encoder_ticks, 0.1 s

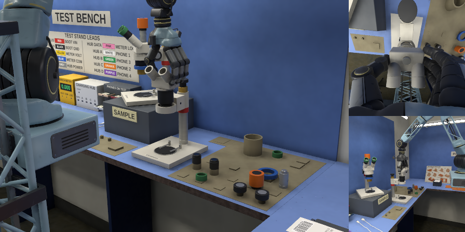R joints -36 25 -41 113 21 48 76, 647 22 308, 3 -1 -100, -4 -100 1, 78, tips 0 -52 176, 30 48 178, 0 49 178, -30 50 178. Torso joints 625. Base. Camera -526 -855 599, 78 56 -29, 58 -82 -2
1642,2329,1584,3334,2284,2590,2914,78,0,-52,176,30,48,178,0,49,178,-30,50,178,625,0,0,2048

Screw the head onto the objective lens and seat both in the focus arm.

1645,2333,1588,3338,2289,2581,2910,63,0,-23,171,30,33,176,0,32,176,-30,32,175,625,0,0,2048
